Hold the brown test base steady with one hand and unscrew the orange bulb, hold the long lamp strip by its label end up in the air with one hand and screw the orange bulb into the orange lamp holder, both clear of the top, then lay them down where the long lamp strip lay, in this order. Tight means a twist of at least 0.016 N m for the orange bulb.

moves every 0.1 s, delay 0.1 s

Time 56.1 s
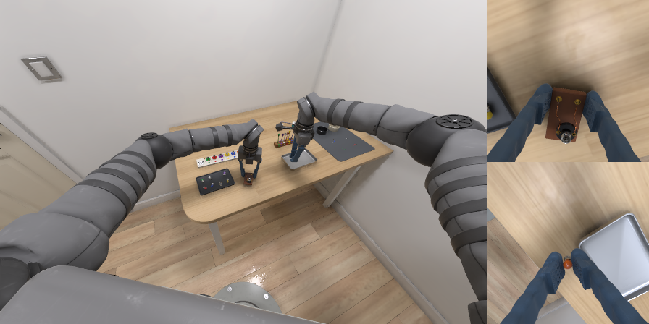C547 R559634382500600500503500600009e595549309 L508656376500600500599500485039e438576333

L500500506500526500500
L501500506500526499500
L501499506500525500500
L501500506500525500500
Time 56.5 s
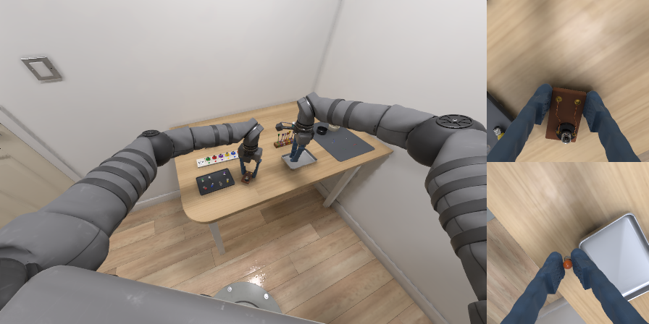C547 R559634382500600500503500600009e595549309 L508656378500600500591500458039e439574334

L501500506500525500500
L500500506500525500500
L500500507500525500500
L500499507500525500500
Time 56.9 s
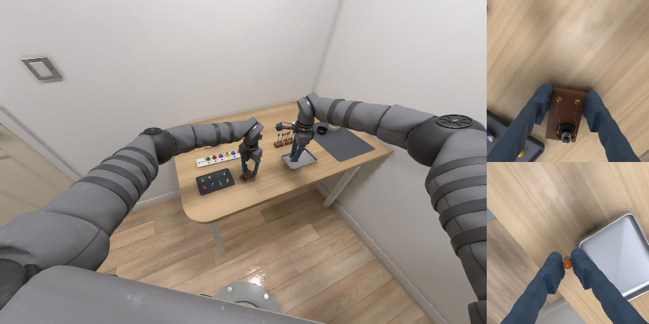C547 R559634382500600500503500600009e595549310 L508657380500600500576500435039e441573334

L501499506500525500500
L501500506500525500500
L501500505500525500500
L501501506500525500500
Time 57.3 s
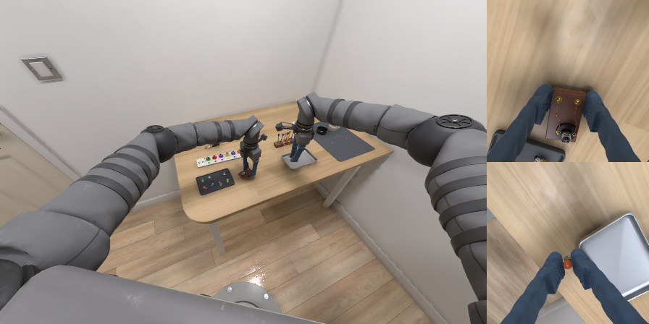C547 R559634382500600500503500600009e595549309 L508656382500600500556500417039e443571335

L500504506500521500500
L500508504500516500500
L500510503
L500510501500505500517
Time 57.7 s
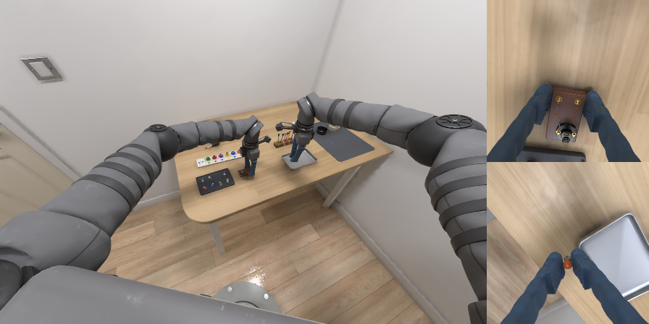C547 R559634382500600500503500600009e595549310 L508657384500600500535500406039e444571335

L500507500
hold
hold
hold
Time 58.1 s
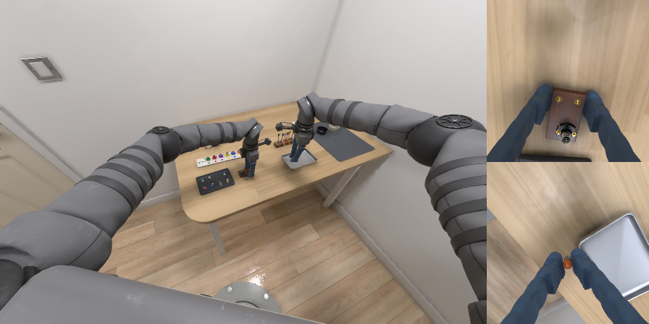C547 R559634382500600500503500600009e595549309 L508660384500600500531500405042e445572335

hold
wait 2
L500495501
L499488501
L497478501
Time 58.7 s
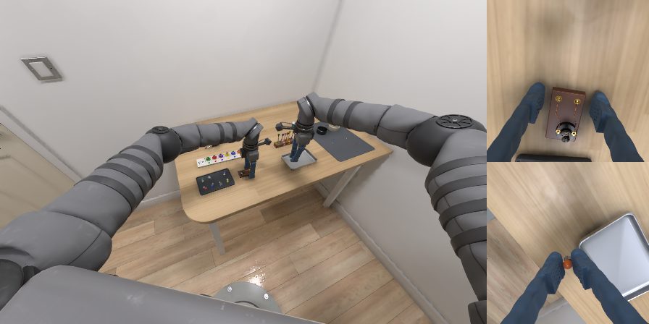C547 R559634382500600500503500600009e595549310 L508659384500600500531500405056e445572335

L491473502500500500505
L477474505
L461480509500500500510
L446487513
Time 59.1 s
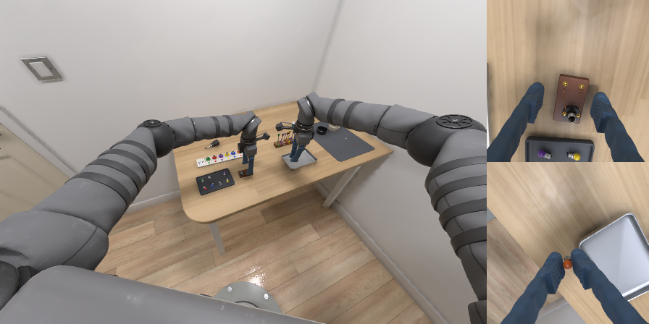C547 R559634382500600500503500600009e595549310 L505652385500600500530500405065e441568335

L435492516500499500505e451496496
L430495517
L427496518499499500505
L427497518499499500500
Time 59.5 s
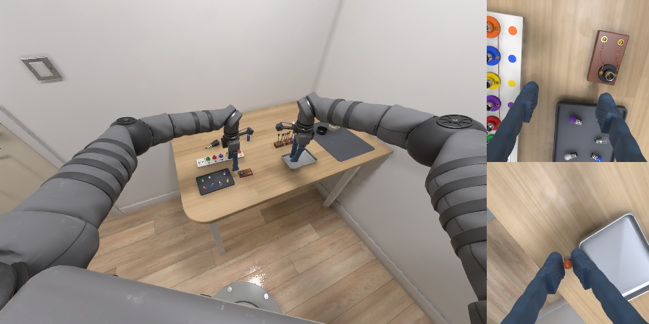C547 R559634382500600500503500600009e595549309 L485649390500600501531501405075e427565335

L426497518500499500505
L426497518500499500500
L427498517500499500504
L432500516
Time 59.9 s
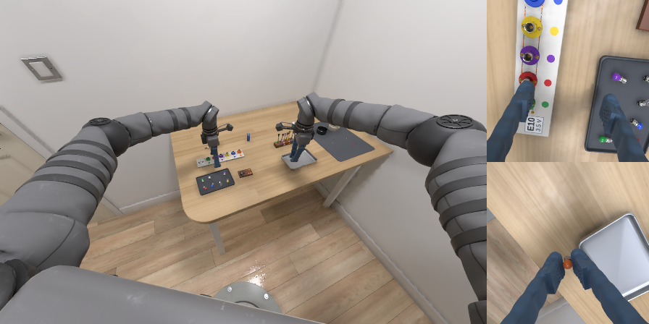C547 R559634382500600500503500600009e595549309 L462648395500600500532500405084e414564332

L439503515
L457507510
L476511506
hold
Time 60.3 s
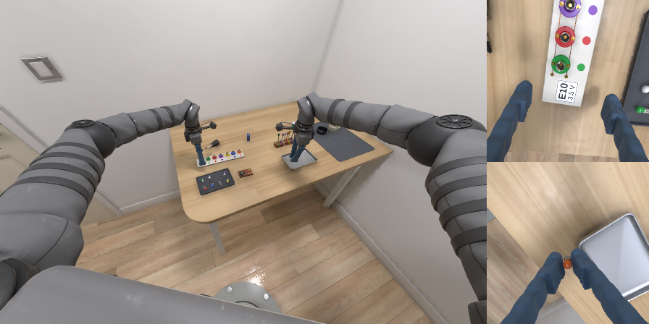C547 R559634382500600500503500600009e595549309 L445649400501600500533500405085e406563329

hold
hold
L500501500
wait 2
L500505500500500500496
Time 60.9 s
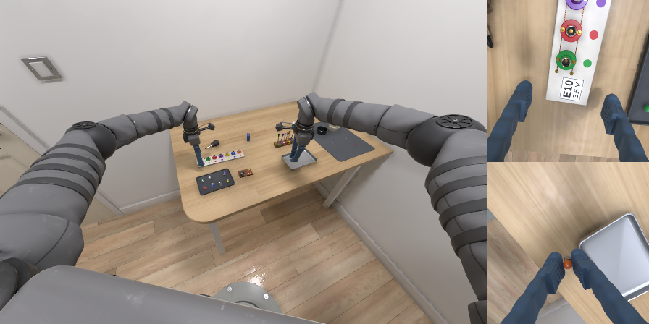C547 R559634382500600500503500600009e595549309 L443651400500600500533500405085e406565328

L500510499500500500491
L500516499
L500519499
L500519500
